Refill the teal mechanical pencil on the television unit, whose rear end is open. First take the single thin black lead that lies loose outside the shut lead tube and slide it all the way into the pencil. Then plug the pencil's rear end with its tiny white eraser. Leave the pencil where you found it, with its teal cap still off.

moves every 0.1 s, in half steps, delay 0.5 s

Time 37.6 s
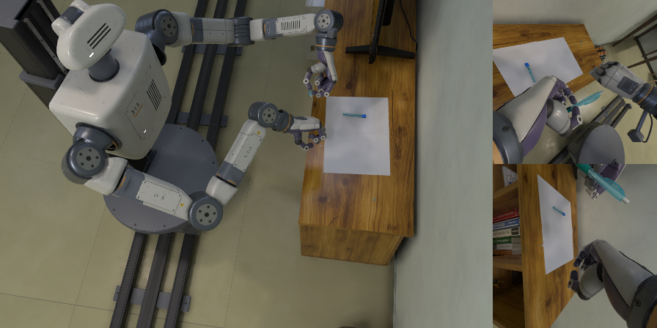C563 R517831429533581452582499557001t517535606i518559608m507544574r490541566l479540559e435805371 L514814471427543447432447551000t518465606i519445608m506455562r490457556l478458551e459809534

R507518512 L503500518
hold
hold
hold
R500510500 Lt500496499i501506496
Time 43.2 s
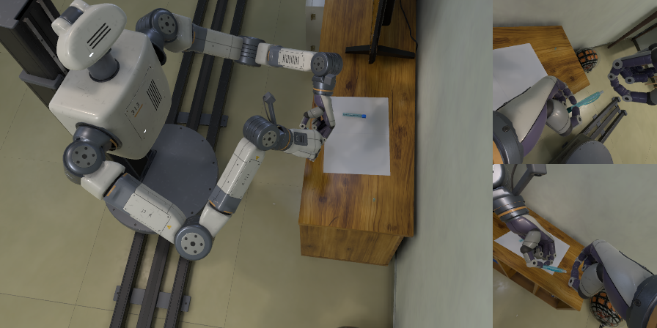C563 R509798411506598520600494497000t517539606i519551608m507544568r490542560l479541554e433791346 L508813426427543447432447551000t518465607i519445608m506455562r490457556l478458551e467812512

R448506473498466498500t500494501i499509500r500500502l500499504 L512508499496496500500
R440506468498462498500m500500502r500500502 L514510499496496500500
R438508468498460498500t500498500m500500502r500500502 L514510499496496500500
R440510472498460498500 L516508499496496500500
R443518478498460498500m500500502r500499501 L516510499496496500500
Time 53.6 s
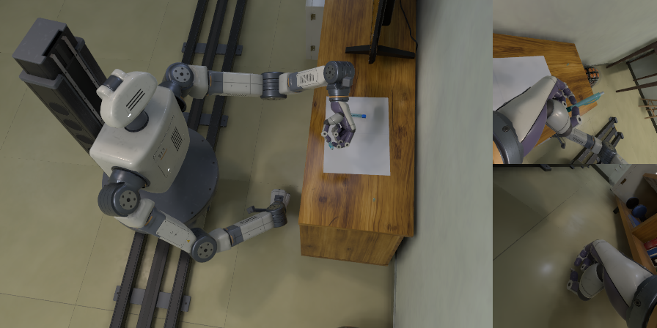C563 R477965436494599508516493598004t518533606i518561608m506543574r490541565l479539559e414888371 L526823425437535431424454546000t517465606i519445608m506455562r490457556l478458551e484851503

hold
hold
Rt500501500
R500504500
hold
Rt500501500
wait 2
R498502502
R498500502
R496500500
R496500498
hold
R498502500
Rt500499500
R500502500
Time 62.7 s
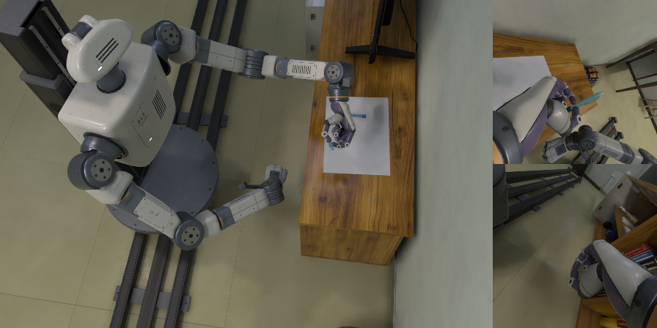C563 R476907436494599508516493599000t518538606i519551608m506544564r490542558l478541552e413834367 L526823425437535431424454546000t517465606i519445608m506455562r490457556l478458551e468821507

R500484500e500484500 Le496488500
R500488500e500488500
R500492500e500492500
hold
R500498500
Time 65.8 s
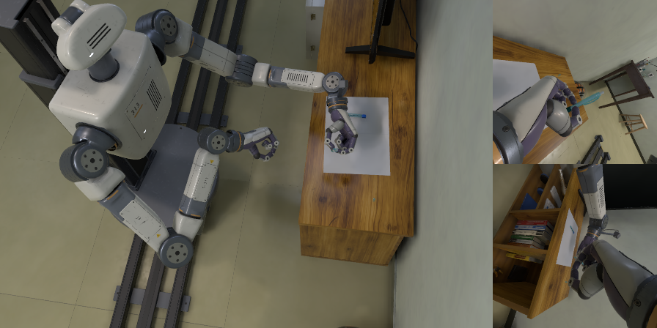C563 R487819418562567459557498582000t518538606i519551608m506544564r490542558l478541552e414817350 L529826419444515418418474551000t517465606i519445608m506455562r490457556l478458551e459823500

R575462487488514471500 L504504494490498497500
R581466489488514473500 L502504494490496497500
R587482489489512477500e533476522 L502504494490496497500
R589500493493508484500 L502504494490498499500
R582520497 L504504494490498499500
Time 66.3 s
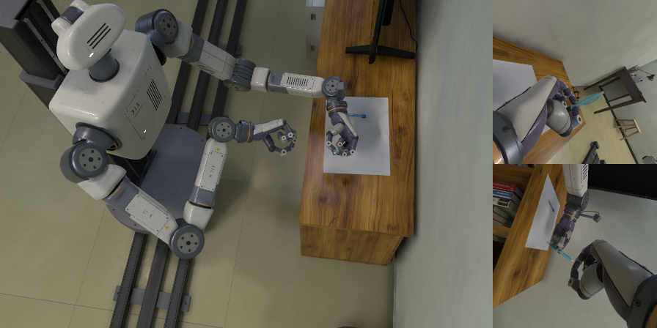C563 R502805414568545442567491573000t518538606i519551608m506544564r490542558l478541552e422813355 L530827417446507416417480552000t517465606i519445608m506455562r490457556l478458551e457824496

R572532500498500498500 L502502494492498500500
R548534503 L502502496494498498500
R526530506
R510522505 L500500498498500500500
hold
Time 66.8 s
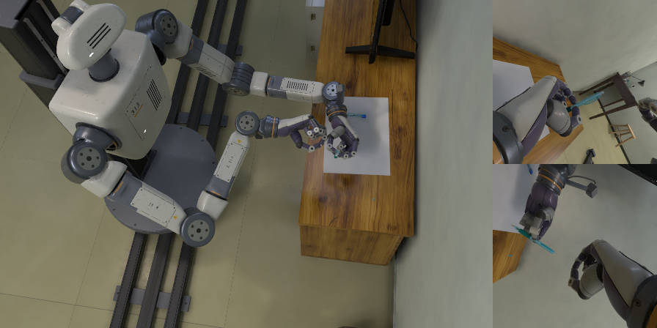C563 R524799410568526432573484567000t518538606i519552608m506544564r490542558l478541552e430808362 L531828416448501414415486551000t517465606i519445608m506455562r490457556l478458551e456825493

hold
hold
hold
hold
hold
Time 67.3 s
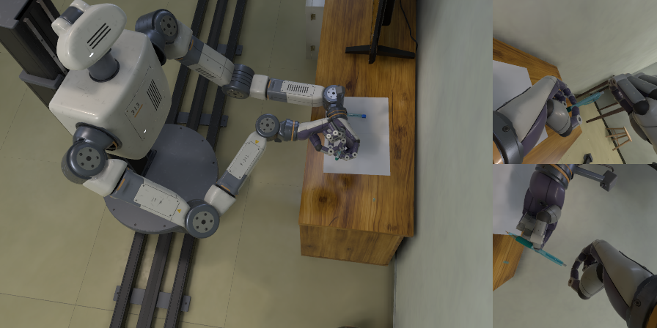C563 R533806411568525432573484567000t518538606i519552608m506544564r490542558l478541552e431808365 L531828415449498414415488551000t517465606i519445608m506455562r490457556l478458551e456825492

hold
R500504500502500502500
R500508500502498504500
R500510500502498506500
R500508500502498506500
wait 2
L500500498
hold
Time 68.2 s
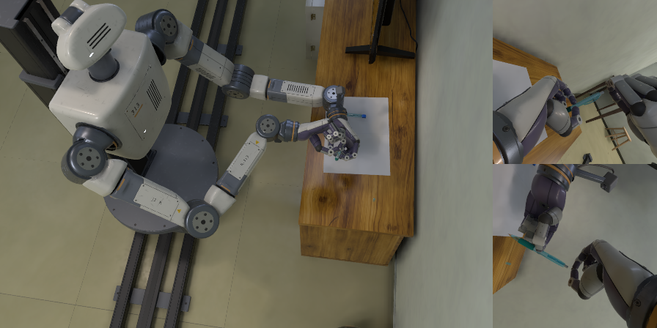C563 R533807411569527433572485568000t518538606i519552608m506544564r490542558l478541552e431808365 L531828415449497414415488551000t517465606i519445608m506455562r490457556l478458551e456825492

hold
R500502498
R500504500 Lt502494497
R500504500
hold
R500502500
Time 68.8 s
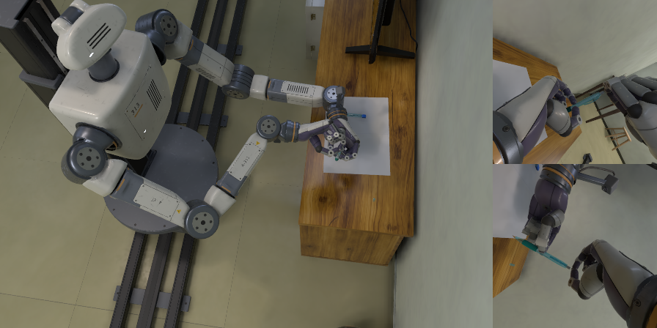C563 R533808411568529433572486568000t518538606i519552608m506544564r490542558l478541552e431808365 L531828415449498414415488551000t517465606i519445608m506455562r490457556l478458551e456825492

hold
R500502500
R500502500
hold
hold
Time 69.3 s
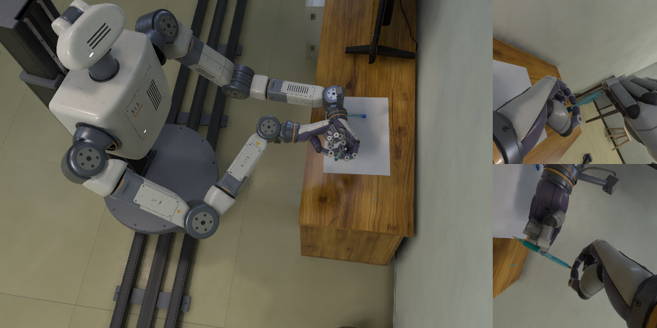C563 R533809411568529433572486568000t518538606i519552608m506544564r490542558l478541552e430808365 L531828415449498414415488551000t518465606i519445608m506455562r490457556l478458551e456825492

R500500500
R500498500
R500496500
R500494500
hold
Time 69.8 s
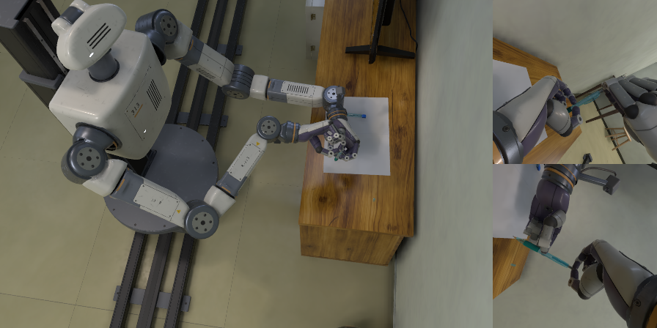C563 R533809411568529433572486568000t518538606i519552608m506544564r490542558l478541552e430809365 L531828415449498414415488551000t519465606i519445608m506455562r490457556l478458551e456825492

hold
hold
R502500500500500504500
R504500500500498506500
R506500500500498506500
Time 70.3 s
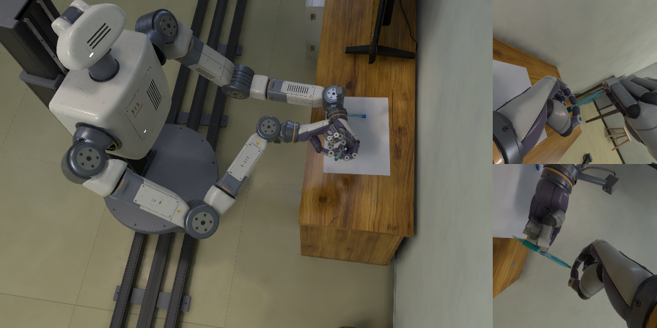C563 R533808411568529433572486568000t518538606i519552608m506544564r490542558l478541552e430808365 L531828415449497414415488551000t519465606i519445608m506455562r490457556l478458551e456825491

R504502498500498506500
R502502500
hold
hold
hold
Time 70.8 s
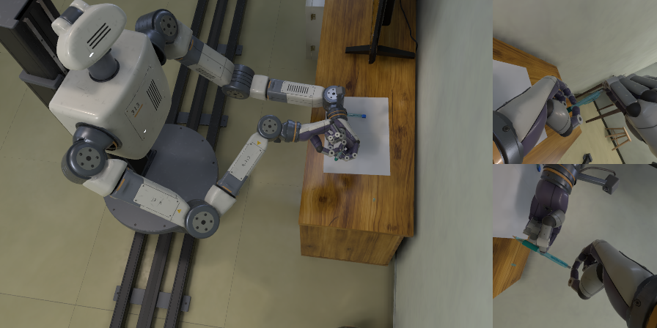C563 R534808411568531434572489568000t518538606i519552608m506544564r490542558l478541552e431807365 L531828415449498414415488551000t519465606i519445608m506455562r490457556l478458551e456825491

hold
R500502500
hold
R500502502 Lt500494497
R500502502
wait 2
R500498498
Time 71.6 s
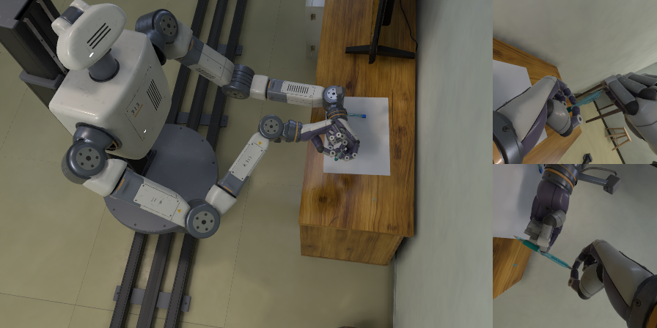C563 R534809411568533434572490569000t518538606i519552608m506544564r490542558l478541552e431807365 L531828415449498414415488551000t519465606i519445608m506455562r490457556l478458551e456825492

R500496498
R500494498506500504500
R500496498513498511500
R500496498517498515500
R500498498517498515500e505488490
R500500498515498513500
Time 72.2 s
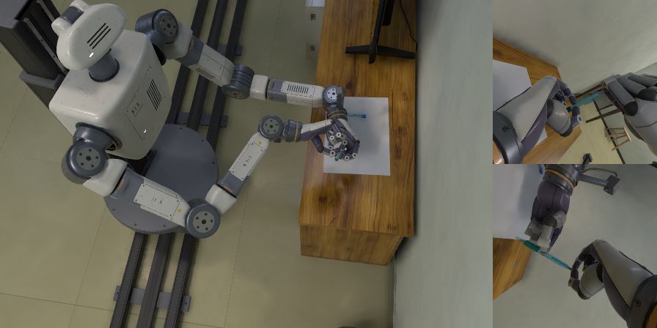C563 R534809411568533434572490569000t518538606i519552608m506544564r490542558l478541552e432807365 L531828415449497414415488551000t518465606i519445608m506455562r490457556l478458551e456825492

R500500498511498509500t500503498
R498502498508498504500
hold
R500502500
hold
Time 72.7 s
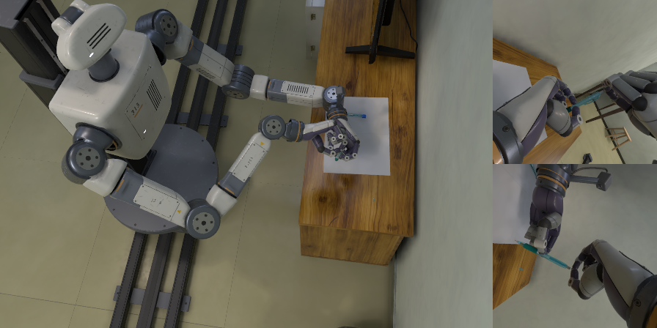C563 R534809411565547440572489569000t518538606i519552608m506544564r490542558l478541552e433805363 L531828415449498414415488551000t518465606i519445608m506455562r490457556l478458551e456825491

hold
hold
hold
hold
hold
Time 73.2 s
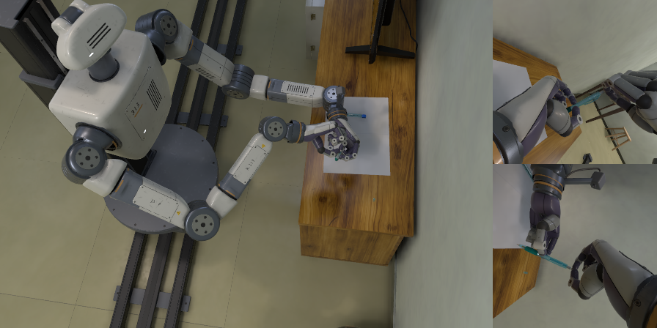C563 R534809411564551443571488569000t518538606i519551608m506544564r490542558l478541552e432805363 L531828415449497414415488551000t518465606i519445608m506455562r490457556l478458551e456825491

hold
R500502500
hold
R500502498
hold
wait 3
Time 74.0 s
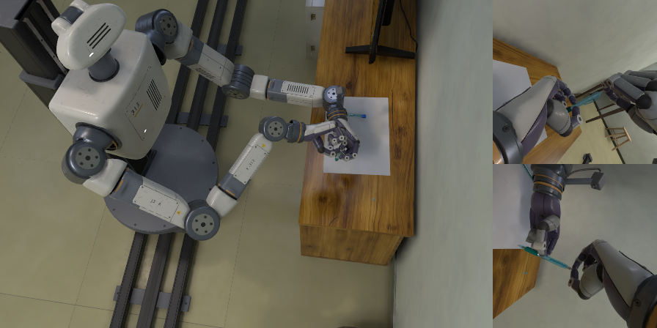C563 R534810411564551443571488569000t518538606i519551608m506544564r490542558l478541552e432805363 L531828415449498414415488551000t518465606i519445608m506455562r490457556l478458551e456825491

R500500502500500498500
hold
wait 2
R500500500498502498500
R500502500
hold
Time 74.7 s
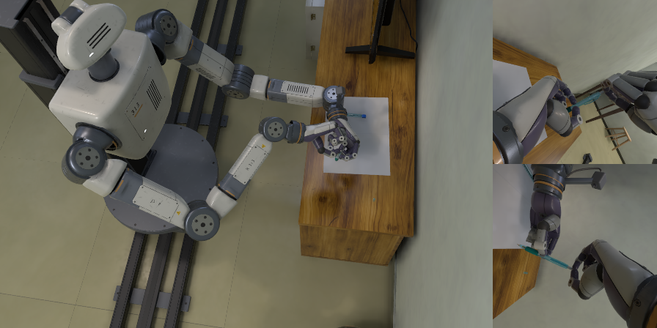C563 R534810411564551443571487569000t518538606i519551608m506544564r490542558l478541552e432805363 L531828415449498414415488551000t518465606i519445608m506455562r490457556l478458551e456825491

hold
hold
R500500500496500498500
hold
R500502500494500496500
R500502502494500496500
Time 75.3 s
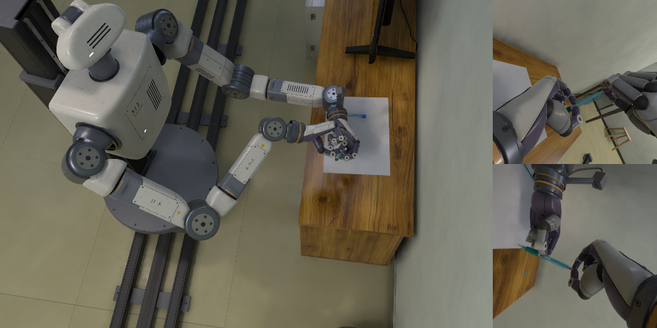C563 R534810411564550442572487568000t518538606i519551608m506544564r490542558l478541552e432806363 L531828415449498414415488551000t518465606i519445608m506455562r490457556l478458551e456825491

R498502502494502496500
R498502502496502496500t500502499m500500501l500500501
R500502500496502496500i501498498m500500502r500500501 Lt499494497
R500502500496500496500r500500502l501499502
Rm500500502
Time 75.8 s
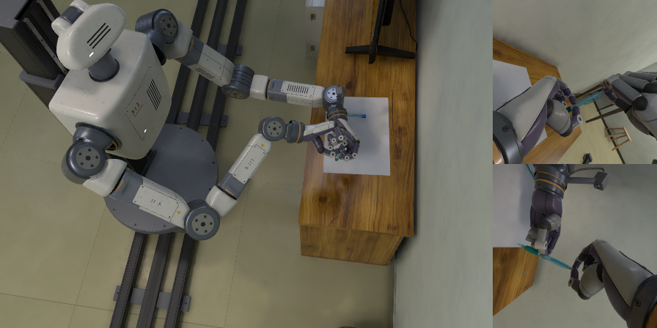C563 R534810411565546440572488569000t518538606i519551608m506544564r490542558l478541552e432806363 L531828415449498414415488551000t518465606i519445608m506455562r490457556l478458551e456825491

Ri500498499
hold
hold
Rt500501500i500499500
Rt501500500i501500500
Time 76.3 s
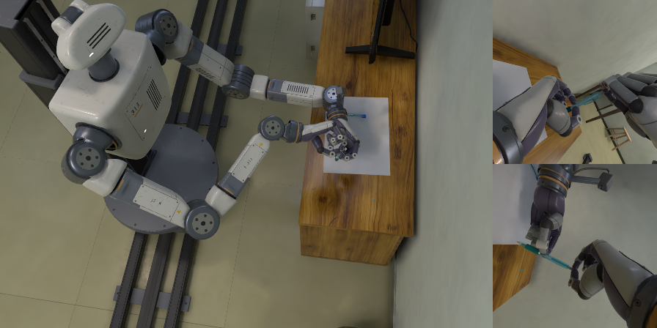C563 R534810411566542438572488569000t518538606i520552608m506544566r490542559l479541553e431807364 L531828415449497414415488551000t517465606i519445608m506455562r490457556l478458551e456825491

Rt500498500i500502500
Rt500495500i500505500
Rt500493501i499509500m500500502r500499502l500500501
Rt500495500i499507500m500499504r500498503l500500502
Rt500499500i499504500m500499505r500498503
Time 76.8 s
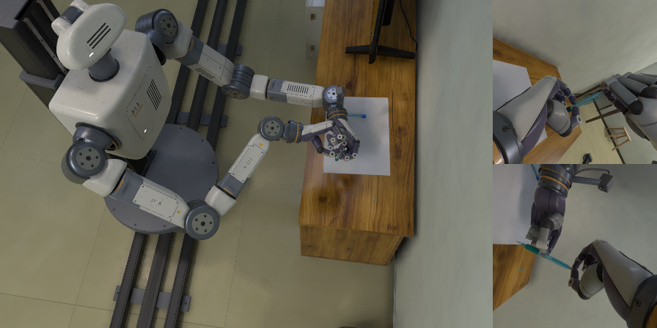C563 R534810411567542438572488569000t517538606i519552608m506544567r490542560l479540554e431807364 L531828415449497414415488551000t517465606i519445608m506455562r490457556l478458551e456825491

Rt500501500m500500504r500499503l500500502
Rm500500503
Rt500501500r500500502l500500502
Rr500500502
hold
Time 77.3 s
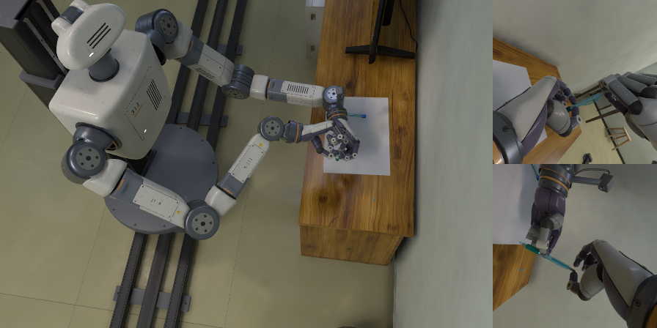C563 R534810411567542438572488569006t517531606i519560608m506543570r490540562l478540555e431807364 L531828415449497414415488551000t517465606i519445608m506455562r490457556l478458551e456825491

Rl500499501
hold
hold
R498498498l501500501
R496496494
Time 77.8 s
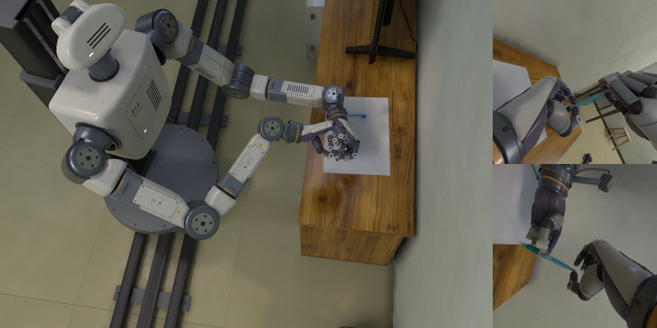C563 R534810411567542438572488569004t517533606i518561608m506543574r490540565l478540558e431807364 L531828415449498414415488551000t517465606i519445608m506455562r490457556l478458551e456825491

R495492492
R493490490
R491490489
R489492489
R491498489
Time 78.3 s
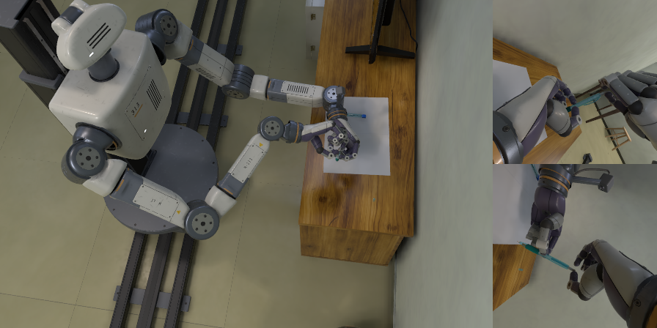C563 R534810411567542438572488569004t517533606i518561608m506543574r490540566l479539559e431807363 L531828415449497414415488551000t517465606i519445608m506455562r490457556l478458551e456825491

R495502492
hold
R498500500
hold
hold
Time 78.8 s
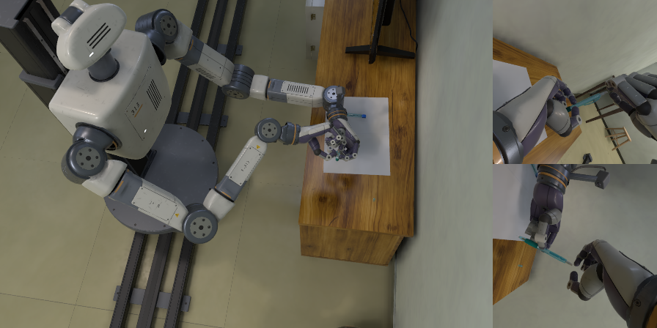C563 R531808409567541438572487569004t517533606i518561608m506543574r490540566l479539560e430807360 L531828415449498414415488551000t517465606i519445608m506455562r490457556l478458551e456825491

R500502500
hold
R500504500
hold
R500502500
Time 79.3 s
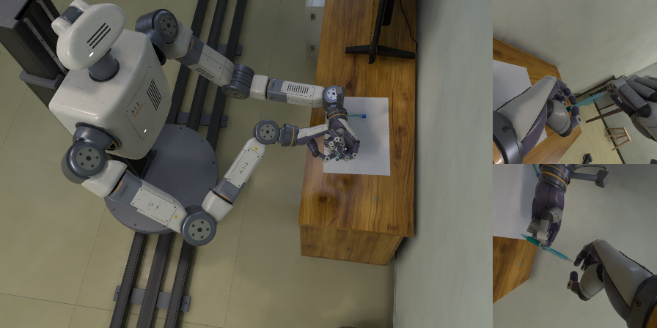C563 R531808408567542438572488569004t517533606i518561608m506543574r490540566l479539560e429807360 L531828415449498414415488551000t517465606i519445608m506455562r490457556l478458551e456825491

R500502500
hold
R500504502 Lt502494497
hold
hold
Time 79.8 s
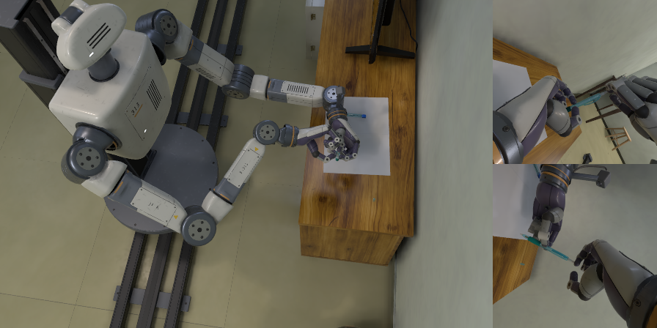C563 R531809408567542438572488569004t517533606i518561608m506543574r490540566l479539560e429808360 L531828415449498414415488551000t517465606i519445608m506455562r490457556l478458551e456825491

R500500500i499500500
hold
hold
R500496498
R500488496
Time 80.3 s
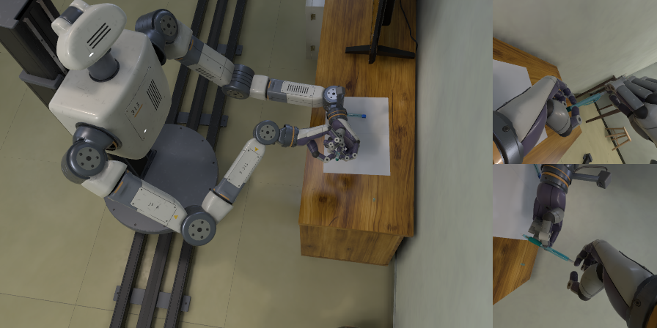C563 R531809408567542438572487569004t517533606i518561608m506543574r490540566l479539560e429808360 L531828415449497414415488551000t517465606i519445608m506455562r490457556l478458551e456825491

R499476490 L500500504506494502500
R493466480 L501500508512486505500
R479464459 L503502512518480507500
R466466436e478488438 L505502514522476507500
R457472423e467490426 L505502514523474509500
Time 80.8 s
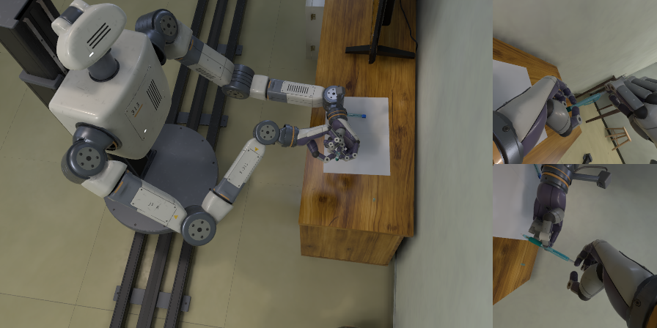C563 R531809408567542438572488569004t517533606i518561608m506543574r490540566l479539560e429807360 L531828415449497414415488551000t518465606i519445608m506455562r490457556l478458551e456825491

R453478421 L505502514523474509500
R451486425 L503502512523474509500
R449488425 L503500512523474509500
R445492424 L503500512523474509500
R442492426 L505500510523474509500
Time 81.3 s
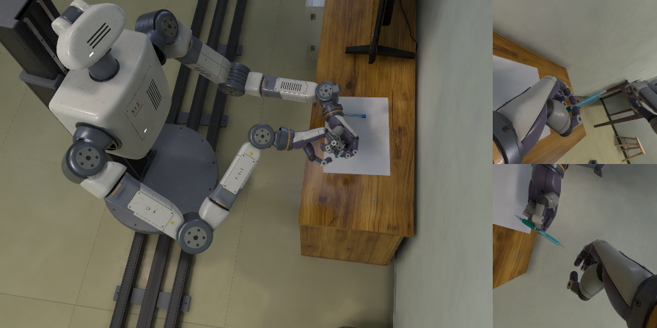C563 R525800397567541438572487569004t517533606i518561608m506543574r490540566l479539560e425805348 L532829417463508408409478535000t518465606i519445608m506455562r490457556l478458551e450829500

R440498428 L505502510523474509500
R440498430e426480439 L505502512523474509500
R446500437e427476445 L505502510523474509500
R451500443 L505502510525474510500
R461502453 L505502510525474510500
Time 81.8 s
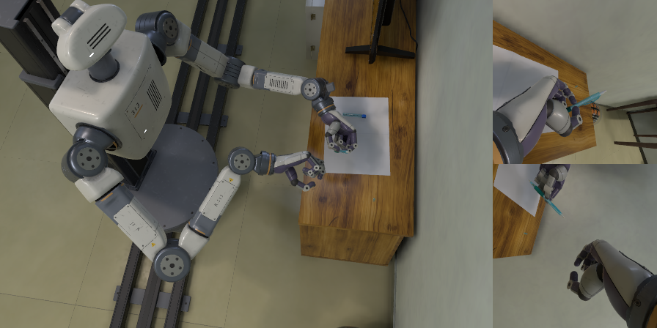C563 R512797378567541438571487569004t517533606i518561608m506543574r490540566l479539560e409804330 L534830420484526405406466507000t518465606i519445608m506455562r490457556l478458551e447830506

R472500466 L505504510525474510500
R485500483 L507504510523474509500
L507504510524474507500
L507506508525474510500
L507506508525474510500
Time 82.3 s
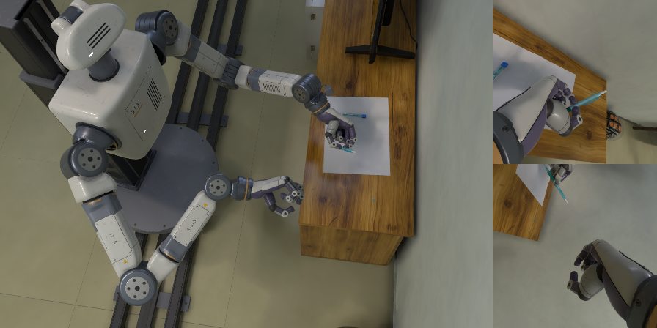C563 R497797361567541438572487569004t517533606i518561608m506543574r490540566l479539560e391799317 L536831424503545411411460477000t518465606i519445608m506455562r490457556l478458551e448829503

L507506508523474509500
L507508510523474509500e526486474
L507512510525474510500e533480482
L507512510525474510500e537474486
L509512511523474509500e533472482
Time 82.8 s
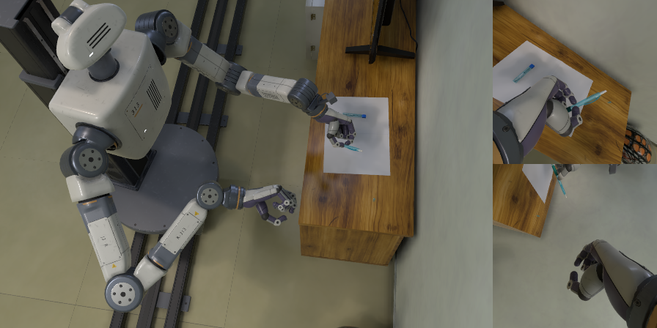C563 R494797358567542438572487569004t517533606i518561608m506543574r490540566l479539560e388798316 L539833427518564425424461448000t518465606i519445608m506455562r490457556l478458551e452828495

L509514511523474509500e535470478
L511518511525474510500e535468478
L511520513525474510500e532470472
L511518513523474509500
L511520511523474509500
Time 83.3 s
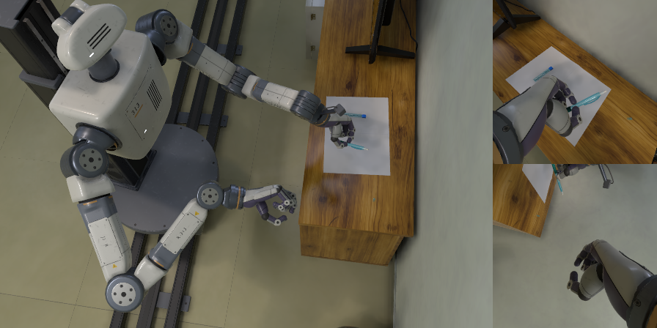C563 R494796358567541438572488569004t517533606i518561608m506543574r490540566l479539560e388798316 L541836431527580447442470425000t518465606i519445608m506455562r490457556l478458551e459823490

L511520511523474509500
L509522511523474509500
L509524509523476509500
L508526506520478507500
L506530504516484505500
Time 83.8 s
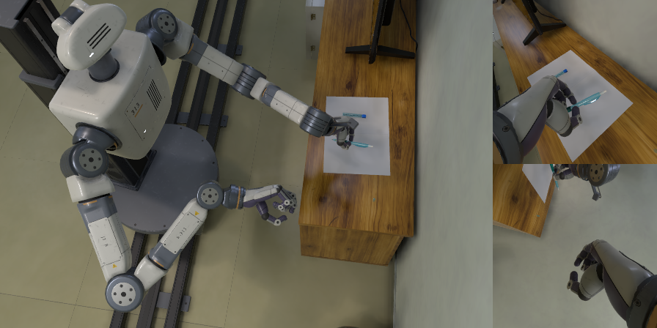C563 R494797358566542438572488569004t517533606i518561608m506543574r490540566l479539560e388798316 L544841435530591472464484408000t518465606i519445608m506455562r490457556l478458551e466815482

L502532502512488503500
L500522500
hold
hold
hold
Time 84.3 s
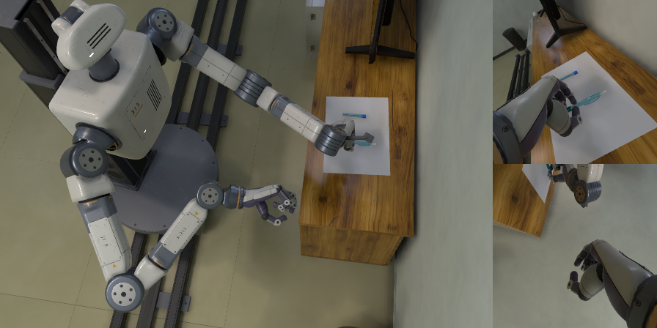C563 R494797358566542438572488569004t517533606i518561608m506543574r490540566l479539560e388798316 L546848438526596497485501401000t518465606i519445608m506455562r490457556l478458551e470808470

L500504500500500504500
L500510500
L502510498
L500510500
L500508500
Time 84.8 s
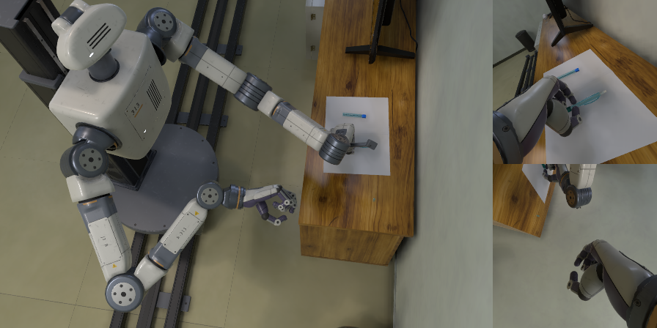C563 R494796358567542438572488569004t517533606i518561608m506543574r490540566l479539560e388798316 L547851438525597502489505401000t518465606i519445608m506455562r490457556l478458551e470807467

L500508500
hold
L500502500
hold
Lt500494497
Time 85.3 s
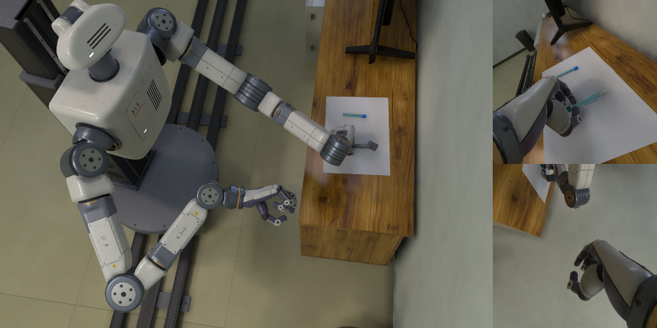C563 R494797358567542438572488569004t517533606i518561608m506543574r490540566l479539560e388798316 L547854438524597502489504401000t518465606i519445608m506455562r490457556l478458551e470807467

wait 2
Lt500497499i501503499
Lt501500500i500501500
Lt500502500i499498500
Lt500504500i499496499
Lt500508501i499489499m500501503r500501502l500501501
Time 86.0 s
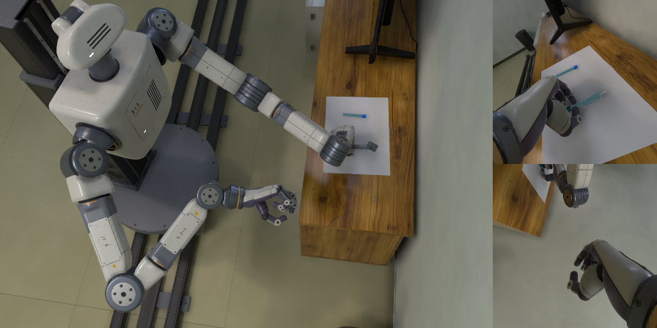C563 R494797358567542438572488569004t517533606i518561608m506543574r490540566l479539560e388798316 L547854438524597502489504401000t518465606i519445608m506455562r490457556l478458551e469807466

Lt500505500i499491500m500501506r500500504l500501504
Lr500501504l500501503
Lm500500506r500503504l501501505
Lm500500506r500502504
Lr500501505l501501504
